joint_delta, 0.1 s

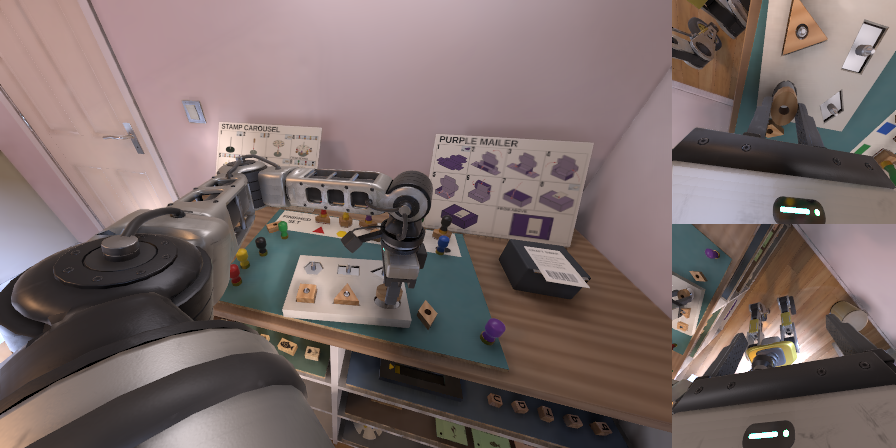R joints 155 40 -109 103 -37 104 -119, 301 -160 394, 0 0 -100, 0 -100 0, 110. L joints 74 59 -75 123 -96 95 17, 366 220 77, 0 0 -100, 72 70 0, 33. Torso joints 409. Base. Head 50 35. Camera 97 67 440, 53 63 -57, 76 -64 0

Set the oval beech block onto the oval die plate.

L487500493499483487498467 B500500500
